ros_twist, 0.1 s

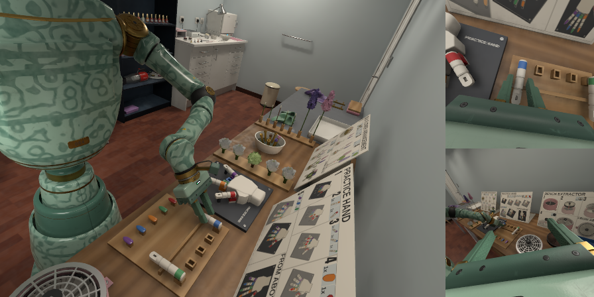R 370 -356 361, 69 70 -20, 72 -70 5, 110. L 553 145 45, 58 9 -81, 15 -99 0, 28. Base. Camera 802 -255 572, -44 73 -53, 78 60 18

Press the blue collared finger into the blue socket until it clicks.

right_twist: {linear: {x: 0.000, y: 0.000, z: 0.000}, angular: {x: 0.00, y: 0.00, z: 0.00}}
right_gripper: {position: 0.110}
left_twist: {linear: {x: 0.000, y: 0.000, z: 0.000}, angular: {x: 0.00, y: 0.00, z: 0.00}}
left_gripper: {position: 0.028}
cmd_vel: {linear: {x: 0.000, y: 0.000}, angular: {z: 0.00}}
